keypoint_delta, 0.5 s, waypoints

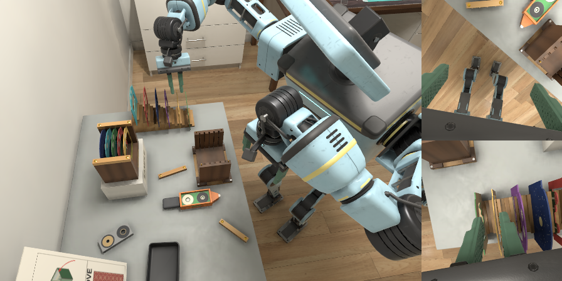R -113 675 721, 6 95 -30, -98 0 -22, 22. L 141 600 369, 0 100 0, -59 0 81, 110. Base. Camera 860, 1 81 59, 100 -1 0

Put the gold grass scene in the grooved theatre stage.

R495507501498498495497499500 L500500500 B500500500
